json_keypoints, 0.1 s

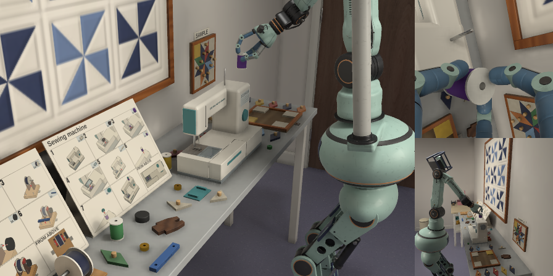R 418 -39 359, 68 37 -63, 68 -64 36, 30, tips 0 -27 146, 12 8 142, -23 14 146. Base. Camera -307 1695 817, 41 -82 -39, -89 -45 0
{"arm": {"points": [336.3, -83.0, 434.5, 401.7, -23.0, 350.0, 435.2, -54.8, 367.9], "thumb": [0.0, -26.7, 146.0], "index": [12.3, 7.6, 142.2], "middle": [-23.3, 14.0, 146.5]}, "base": [0.0, 0.0, 0.000]}

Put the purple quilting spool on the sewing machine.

{"arm": {"points": [331.3, -60.6, 458.8, 398.0, -1.1, 376.9, 422.7, -22.2, 389.0], "thumb": [0.0, -18.0, 143.2], "index": [12.2, 7.6, 142.2], "middle": [-16.0, 2.2, 142.1]}}
